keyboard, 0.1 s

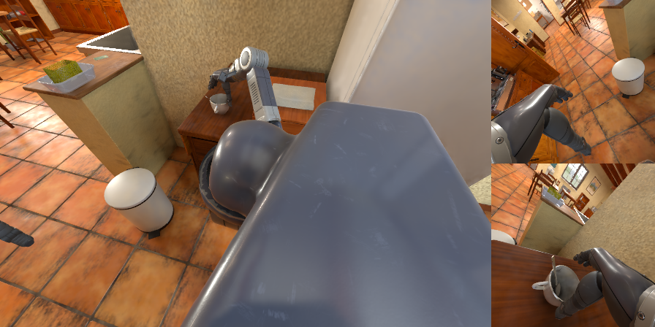R -104 392 699, -19 96 18, -70 -27 66, 96, tips 15 -12 123, 21 106 124, 4 106 125, -12 107 122, -28 104 102. L -390 284 104, 0 100 0, 96 0 -27, 96, tips 15 12 123, 21 -106 124, 4 -106 125, -13 -107 122, -28 -104 102. Camera 470, 0 76 64, 100 0 0

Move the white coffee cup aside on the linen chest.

R> d1 f7 w1
